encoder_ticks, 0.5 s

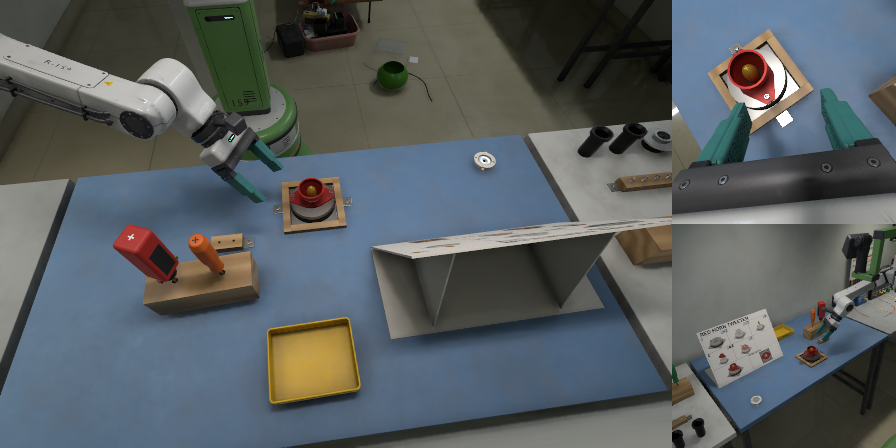R joints 57 79 -118 122 -124 36 13, 683 140 118, 27 55 -79, 90 -44 0, 74. Torso joints 503. Base. Camera 1116 231 638, -52 6 -85, 12 99 -1
2691,2951,702,3436,641,2452,2199,74,503,0,0,2048

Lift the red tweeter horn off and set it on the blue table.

2640,2761,755,3439,441,2575,2317,74,503,0,0,2048
